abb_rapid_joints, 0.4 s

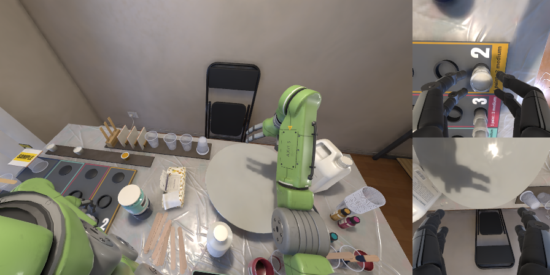R joints -3 -12 90 54 121 147 34, 553 -170 304, 34 2 -94, 0 100 2, 126, tips 18 -74 147, 18 74 147, -18 74 147, -18 -74 147. L joints 69 -33 79 60 49 -133 -20, 211 531 86, 0 0 -100, -100 1 0, 51, tips 19 34 146, 18 -34 147, -18 -33 146, -18 34 147. Torso joints 680. Base. Camera 109 12 784, 65 9 -75, 14 -99 0
T_ROB_R: MoveAbsJ [-3.3,-12.2,90.1,54.4,120.5,146.9,34.0], vmax, fine, tool0;
T_ROB_R: g_MoveTo 126.1;
T_ROB_R: Set_thumb [18.4,-73.8,146.7];
T_ROB_R: Set_index [18.4,73.7,146.7];
T_ROB_R: Set_middle [-18.4,73.7,146.7];
T_ROB_R: Set_ring [-18.4,-73.7,146.7];
T_ROB_L: MoveAbsJ [68.6,-33.3,78.6,59.8,48.9,-132.9,-20.4], vmax, fine, tool0;
T_ROB_L: g_MoveTo 51.2;
T_ROB_L: Set_thumb [18.7,33.7,146.3];
T_ROB_L: Set_index [18.4,-33.5,146.7];
T_ROB_L: Set_middle [-18.4,-33.4,146.4];
T_ROB_L: Set_ring [-18.4,33.7,146.7];
Set_torso [680.2];
Set_base [0.0,0.0,0.0];

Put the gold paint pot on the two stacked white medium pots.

T_ROB_R: MoveAbsJ [-3.4,-12.1,90.0,54.3,120.5,146.9,34.0], vmax, fine, tool0;
T_ROB_L: MoveAbsJ [65.4,-17.8,78.1,47.3,52.0,-137.5,-22.1], vmax, fine, tool0;
T_ROB_L: g_MoveTo 51.1;
T_ROB_L: Set_thumb [18.7,33.1,146.9];
T_ROB_L: Set_index [18.4,-33.4,146.8];
T_ROB_L: Set_middle [-18.4,-33.2,146.6];
T_ROB_L: Set_ring [-18.4,33.8,146.6];
